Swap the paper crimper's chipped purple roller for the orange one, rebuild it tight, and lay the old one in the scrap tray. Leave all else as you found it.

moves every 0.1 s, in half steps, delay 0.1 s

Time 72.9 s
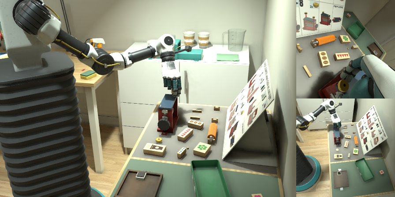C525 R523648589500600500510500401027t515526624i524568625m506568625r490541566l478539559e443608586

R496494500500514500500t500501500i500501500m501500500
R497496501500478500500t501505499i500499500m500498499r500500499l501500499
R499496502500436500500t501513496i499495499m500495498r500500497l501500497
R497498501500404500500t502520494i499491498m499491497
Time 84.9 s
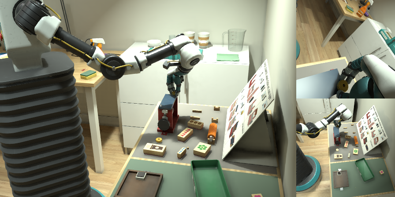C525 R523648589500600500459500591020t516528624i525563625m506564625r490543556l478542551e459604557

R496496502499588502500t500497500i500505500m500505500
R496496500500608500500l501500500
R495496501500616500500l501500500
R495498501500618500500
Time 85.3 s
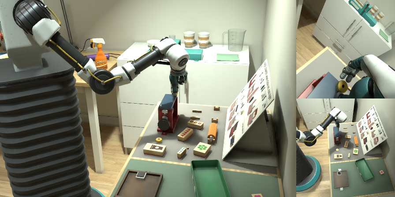C525 R523648589500600500519500598029t515525624i524568625m506569625r490543556l478542551e448615549

R496498502500620500500i500502500r500498503l501498502
R499498502500618500500t500499500i499502500m500501500r500499503l500499503
R499498502500616500500r500498507l501498506
R499498502498614499500
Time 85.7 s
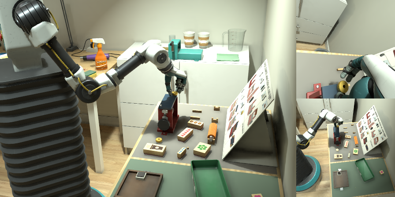C525 R522647589499600501585500553030t515525624i524570625m506569625r490542559l478540554e432626554

R497500501497618501500r500500503l500500503
R497498501497618501500r500500502l500500502
R497498501497620501500r500500502
R499498502497620501500
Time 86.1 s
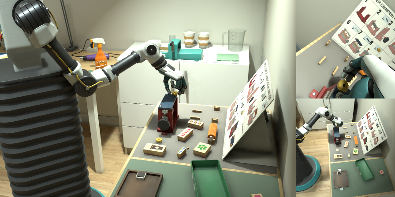C525 R522648589500600502597501474031t515524624i524570625m506570625r490541564l478539558e426626572

R499498502496620502500l501500501
R499496502496618502500
R498494503497618501500
R497494501497602501500t500504500i500496500m500496500r500499501
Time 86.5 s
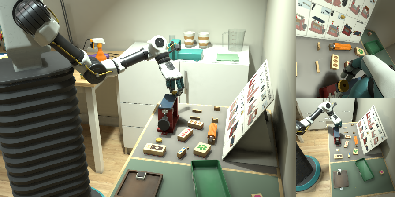C525 R523648589500600501545501411031t515524624i524570625m506570625r490541565l479539559e435616583

R496494500497574501500
R494494499499544502500i500496500
R496494500499518502500t499500500i500501500m500501500
R497496501499488502500t500506498i500497499m500498499r500501498l500500499
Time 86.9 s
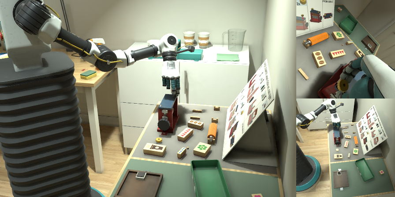C525 R522648589500600500501500400024t516528624i524566625m506566625r490540566l479539559e446604587

R499496502500446500500t501515496i499493498m500493498r500500497l500500497
R496498502500410500500t502520494i499490497m500490497r500500497
R496496500500390500500t501517495r500500497l501500497
R497496501500384500500t501517495i499491498m500491497r500500497
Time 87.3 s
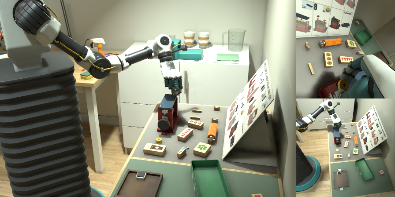C525 R522648589499600500542500409019t516531623i524565625m506565624r490540563l479539557e440611585

R498496499501382498500r500500497l501501498
R498498499501384498500r500500497l500500498
R497498501499382497500l500500498
R499498502498382499500t500516495i498493498m500493498r500501497l500500498
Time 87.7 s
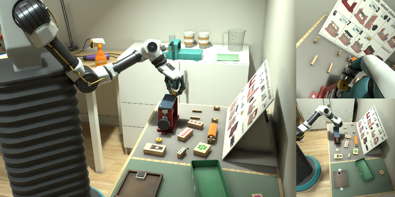C525 R522648589499600501595501469019t516530624i524564625m506564624r490540560l479540554e427623576

R499498502500386500500t500515495i499494498m500494498l500501498
R499498502500388500500t499514496m500495498
R499498502502388501500t499513496i499495498r500501499l500501499
R498498503502386501500i499495499l500501499
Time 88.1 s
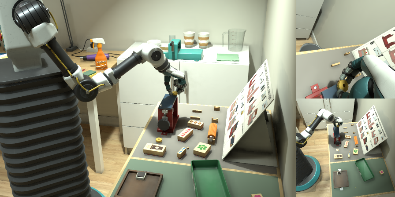C525 R522648588500600499588500547019t516530624i524563625m506564624r490541557l479541552e429627560

R500498504502384501500t500514496r499501499
R500498504502380501500t500516495i499494499m500494498r499501499
R499498502501382503500
R499498502501384503500t500515495i499495498m500496498r500501499
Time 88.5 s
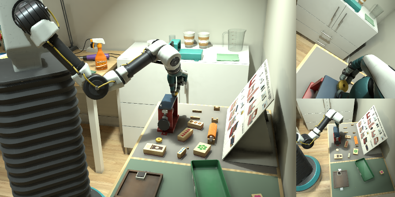C525 R522648588501600499525500597019t516530624i524563625m506563624r490542556l478542551e442620548

R500498504501392503500t499513496i499496498
R497496505501406503500m500496499
R495496504501444503500t498516495i499493498m500495498
R495496504t498519494m500494498
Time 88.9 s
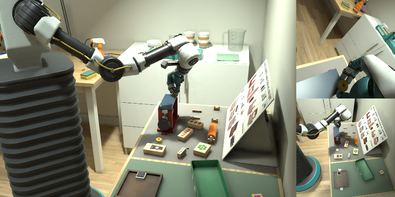C525 R523648588501600500457500590019t517530624i523564624m506563624r490543556l478542551e457605555

Ri499492498
Rt498520494m500493498
Rt498518494m500494498
R497496505499510502500t499508498i499497499m500497499
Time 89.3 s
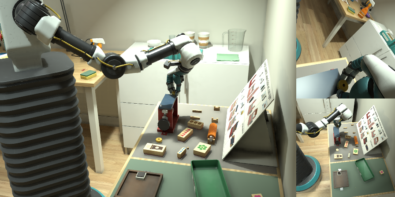C525 R523648588501600500454500589019t516530624i524564625m506563624r490543556l478542551e459603557

R497496505499526502500t500499500i500501500m500500499
R495496504500558500500t500497500i500503500m500503500
R496498502500590500500t500497500i500504500m500504500
R495498501499610502500i500502500
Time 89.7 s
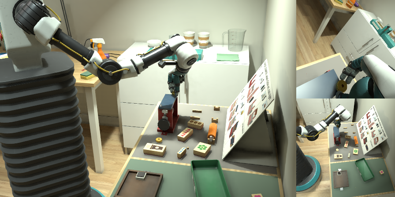C525 R523648589501600500480500598025t516526624i524566625m506565624r490543556l478542551e455608554

R495498501501616503500i500501500
R495498501502618501500
R496498502500620500500
R497498501500618500500r500500501
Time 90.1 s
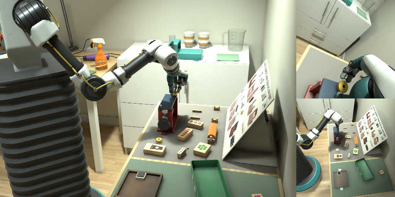C525 R523648589500600500557500582028t516525624i524567625m506568624r490543556l478542551e440622548

R497498501500616500500t500499500i500501500m500501500r500497503l500499501
R497498501497616501500
R497500501497618501500t499499500i500502500m500502500r500499505l501498505
R499498502497620501500t499499500i500502501m500502501r500500504l501499504
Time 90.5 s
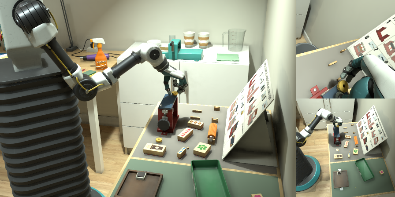C525 R522647589500600501599500515029t516525624i524568625m506568624r490540559l478540552e427627563

R497498501497620501500r500499503
R499496502497620501500r500500502l500500502
R499498502497622501500r500500502
R499496502497620501500r500500502l500500502
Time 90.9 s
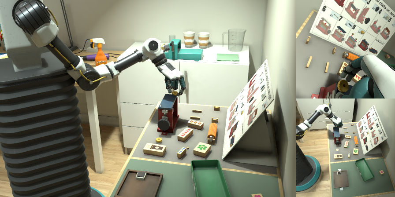C525 R523648589500600501578501437032t515524624i524570626m506570625r490540563l479539556e428622579

R496496502497616501500r500500502l500500502
R496494500497602501500t500504500i500494500m500495500r500501502l501500502
R496494500497574501500
R496492500499546502500m500495500r500500501
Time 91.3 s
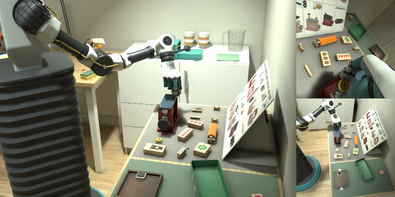C525 R523648589500600500514500401027t515526624i524567626m506568625r490540565l479539559e442609586

R496494500t499500500m500499499
R496496500500488500500t500506498i499496498m500496498r500500499l500500499
R496496502500444500500t501513496i499492497m500493497r500500497l500500497
R496496502500410500500t502519494i498490497m500491497
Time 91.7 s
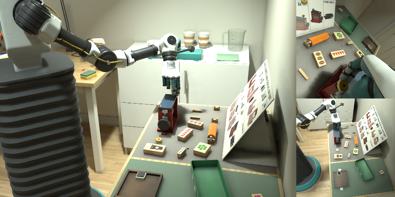C525 R523648589500600500509500400021t515529623i524564625m506565625r490540565l479539559e446605587

R496496502500392500500t501517495r500500497l501500497
R497496501500384500500i498489497m499491497r500500497
R497496501500380500500r500500497l500500498
R497496501499382497500r500500497l500500498
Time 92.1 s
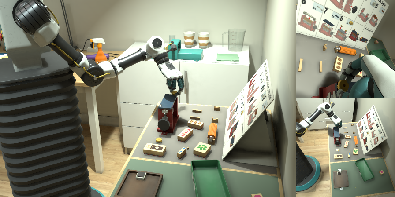C525 R523648589499600500575501433019t516530623i523563625m506564625r490540561l479539555e432618582

R497496501499380497500i499490497r500500497l500500498
R497496501501382498500t500515495i499491497m500492497r500501497l500501498
R497496501501384498500t500514496m500493498
R499496502503386499500t499513497i499492498l500501499
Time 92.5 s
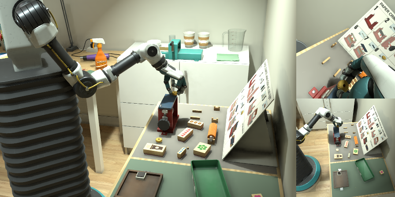C525 R522648589499600499600501510019t516530623i524563625m506564625r490540558l479540552e426626569

R499496502502386501500t499513496i499493498m500494498r499501499l500501499
R499496502502384501500t500512497i499494499m500495498
R499496502502384501500t500510497i499496499m500496498r500501499l500501499
R499496502502384501500t500508498i499497499m501497499r500501499
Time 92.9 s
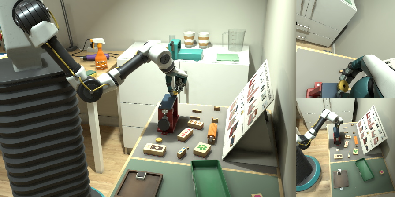C525 R522648589500600499563501578020t515529624i524562625m506564625r490541557l478541551e435624552

R499496502502380501500t499507498m501498499r500502499
R499496502502384501500t499508498i500497499
R499496502502390501500t499510498i500496499m500497499
R498496503502406501500t499513496i499494498m499495498
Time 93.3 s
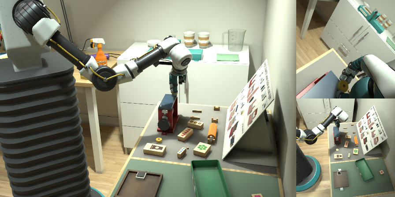C525 R522648588500600499486501599021t515528624i524563625m507564625r490543556l478542551e451613550

R498496503502444501500t499515496i499493498m499494498
Rt499514496i499494498
Rt499515496
Rt499514496
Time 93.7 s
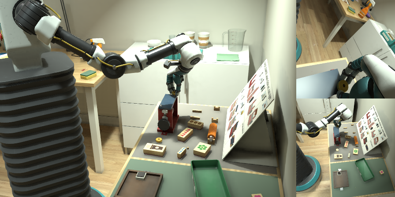C525 R523648588500600500454500589020t515529624i524563625m506564624r490543556l478542551e459603557

Rt499513496m500495498
R498496503500512500500t500506498i500497499m500498499
R498494503500528500500t500499500i500501500m500501500
R498496503500558500500t500498500i500503500m500503500
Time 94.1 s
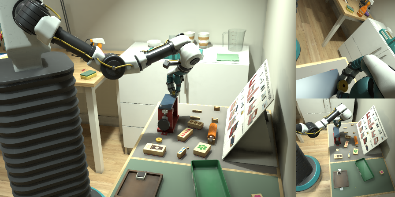C525 R523648589501600500458501591020t515528624i524563625m506564624r490543556l478542551e459603557

R496496502500588500500t500496500i500504500m500504500
R496498500502608501500i500503500
R496496500502616501500m500502500
R496496502500616500500i500503500r500499502l500499501
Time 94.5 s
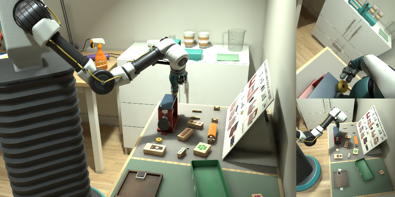C525 R523648589500600500520500598028t515524624i524567625m506568624r490543556l478542551e448615549

R498496503500618500500m500501500r500496504l501497503
R498498503499618497500m500502501r500499505l500499504
R499498502498616499500t500500501r500499503l500499503
R497498501498614499500r500500502l501499505
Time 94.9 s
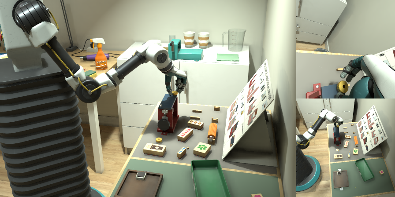C525 R522647589500600501586500552031t515524624i524569625m506570625r490541560l478540554e433626554

R497498501497616501500i499501500r500501504l501499504
R497498501497618501500r500501504l501500504
R499498502497620501500r500500502
R498498503497618501500r500499501l500500501
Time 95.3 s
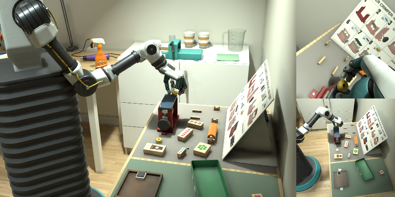C525 R522647589500600502596501473032t515524625i523570625m506570625r490541564l479539559e426625572

R498498503497618501500r500499501
R499496502497618501500
R499496502496616502500r500500501
R497494501496600502500t500505500i500496501m500495500
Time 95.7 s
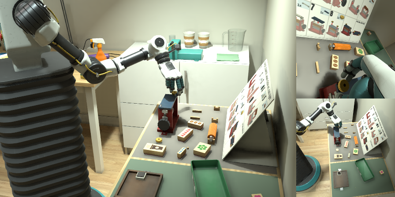C525 R523648589501600501545501411032t515524625i523570625m506570625r490540565l479539560e435616583

R496492500497572501500
R494494499500542500500i500495500m500495500
R496494500500518500500t500505499i500497499m500497499
R497496501499488502500t501511497i500495498m500495498r500500498l500500498
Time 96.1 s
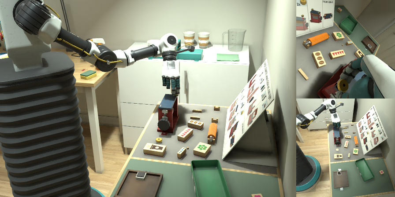C525 R523648589500600500501500400023t515528625i523566626m506565626r490540566l479539560e446605587

R499496502500446500500t501514496i499495498m500495498r500500497l501500497
R497496501502410501500t501512497r500500497
R497496501500392500500t501512497i499494499m500494498r500500497l501501497
R497496501500384500500t501514496i499493499r500500497
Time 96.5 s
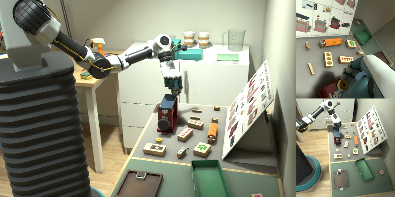C525 R522648589499600501542501409020t516530624i523566625m506564625r490540563l479539557e439611585

R497496501499382497500t500515495i499492498m500493497r500500497l500500498
R499496502499382497500t500513496i499493498m500494498r500500497l500500498
R499496502501380498500t499510497i500495499m500496499l500500498
R499496502500382500500t499509498i500496499m501497499r500501497l500501498
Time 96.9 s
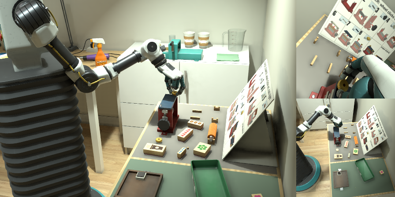C525 R522648589500600500595500469019t516530624i523565625m505564625r490540559l479540554e427623577

R499496502500386500500t500509498i500497499l500501498
R499496502500386500500t500507498i499498499m501498499
R499496502500386500500t500506499i500499500m500499500r499502499l500501499
R498496503502388501500t500505499i499500500r499501501l500500501
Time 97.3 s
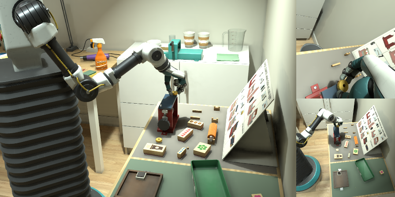C525 R522648589500600499588500548021t515529624i524565625m506564625r490541557l479541552e429627560

R498498503502384501500t499507498i500499500
R499498502502382501500t499506498
R499498502501380503500r500500501l501500501
R499496502501382503500t499507498r500500501
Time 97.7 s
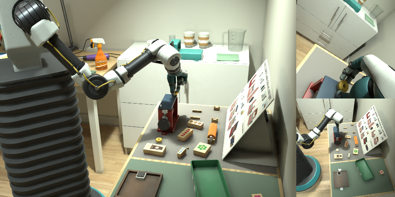C525 R522648589501600499526500597021t516528624i524564625m506564625r490542558l478541553e442620548

R499496502501390503500t499510498i500498500m500498499
R498496503501406503500t499513497i499496499m500496498r500500499l500500499
R495494504501446503500t498512497r500501498l500501498
Rt497510497m500498499
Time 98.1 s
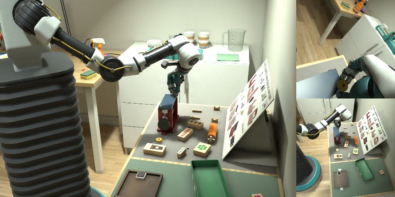C525 R523648588501600500457500590020t517529624i524564625m506563625r490542558l478541553e457605555

Rt497509498i500498499m500499500r500501498
Rt497508498
R495496504t498507498
R495496504499510502500t499503499i500499500m500499500r500500501
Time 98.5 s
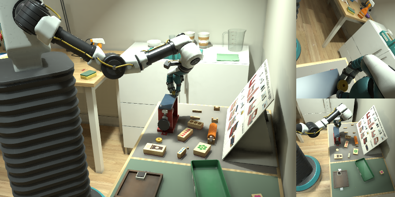C525 R523648588501600501454500589020t516529624i524564625m506564625r490543556l478542551e459603557

R495496504499526502500t501500500i499500500m500500499
R496496502499558502500t500498500i500503500m500503500
R496496502499590502500t500497500i500505500m500505500
R494498499499608502500m500505500
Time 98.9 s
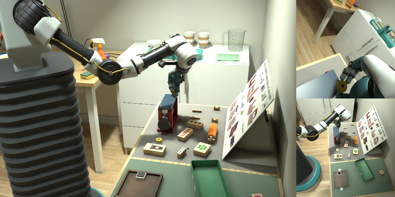C525 R523647589500600500480500598025t516526625i524566625m506565625r490543557l478542551e455608554

R494498499500616500500
R495498501500618500500t500499500m500501500r500499501l500499501
R496498502500618500500r500498503l500500503
R499498502500618500500m500501501r500499503l500499504
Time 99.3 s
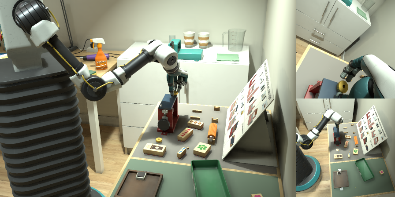C525 R522647589500600500557500582031t516524625i524569625m506569625r490542558l478541552e440622548

R499498502500616500500t499500500r500497504
R497498501497614501500i500501500r500498504l501497504
R496500500496618502500l501498503
R497498501497618501500r500500502l501499503
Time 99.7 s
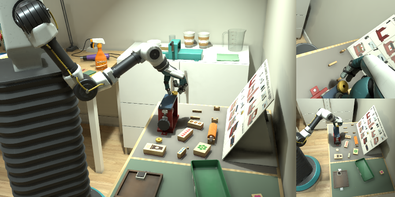C525 R522647589500600501599500515032t515524625i524570625m506570626r490539563l479539557e428627563

R499498502497618501500r500500502
R499498502497618501500
R499498502496620502500r500501501
R497498501496620502500r500501501
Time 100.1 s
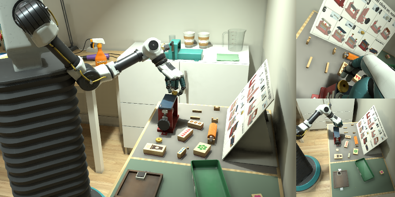C525 R523647589500600502578501437032t515524625i524570625m506570626r490539565l479539559e428622578

R496496502497618501500
R496494500497602501500t500506500i500496501m500494500
R496492500497574501500
R496492500497544501500i500495500
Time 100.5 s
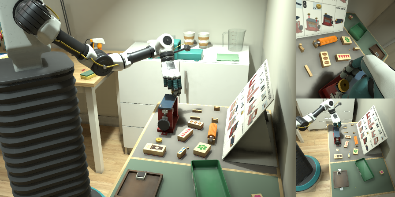C525 R523648589501600501514501401027t515527625i524569626m506567626r490540566l479539559e442609586

R496494500499520502500t500505499m500498499
R496496500499494502500t500501500
R497496501500466500500m500498499
R496496502500438500500t500501499m500497499
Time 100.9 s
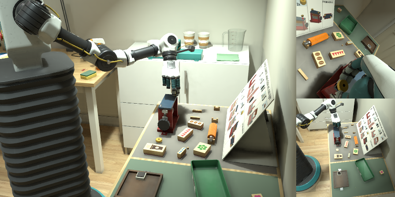C525 R523647589500600500505500400022t515528625i524565626m506566625r490540566l479539559e446604587

R496498502500412500500i500498499
R496498502500396500500t499502499
R497498501500390500500
R497496501500388500500t500504499i499498500m500497499
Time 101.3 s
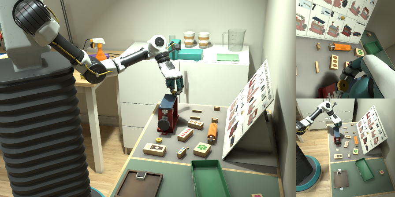C525 R522647589499600500563501423022t515529624i524565625m506565625r490540566l479539559e435616583

R499496502500388500500t501512497i499494499m500494498r500500498l500501498
R499496502501386498500t502519494i498491497m500491496r500500497l500500497
R499496502501386498500r500500497l501500497
R497496501501388498500t502516495i499494498m500493497r500500497l501501498
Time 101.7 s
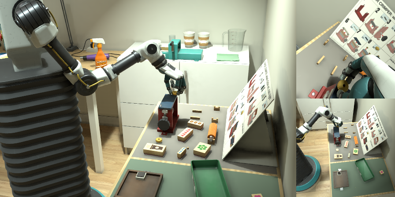C525 R522647589499600500600501490019t515530624i523563625m506563625r490540564l479539557e426625573

R497496501500388500500t502515496m500494498r500500497l501501498
R499496502500396500500r500500497l500500498
R499496502500414500500t501514496i499495499r500500497l500500498
R498494503502442501500t502519494i499493498m500492497l500500498
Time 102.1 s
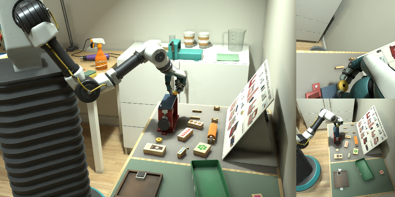C525 R523647589500600499580500561019t515529624i524563625m506563625r490540560l479540554e431626556

R498488503502472501500t502520493i499492498r500501498l500501498
R498486503t502518494i499493498m500493497r500501498
Rt502519494i499493498l500501499
R499494502500500500500t502520493i498492497m500492497r499501499l500501499
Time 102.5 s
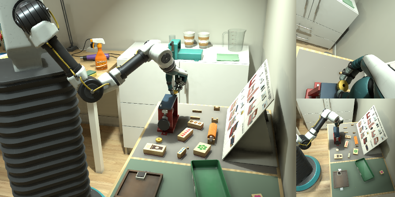C525 R522646589500600500567500575018t516530624i524563625m506563625r491541557l479541552e436624551

Rt501514496i499494498m500494498r499501499
Rt501513496
Rr500501499
hold
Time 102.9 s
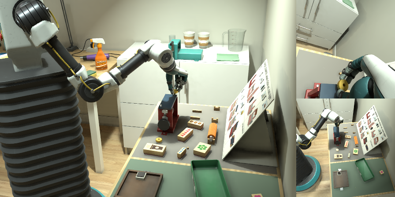C525 R523646589500600500566500575019t516531624i524564625m506564625r490542557l478542551e436624551

R496498500
R495498497
hold
hold
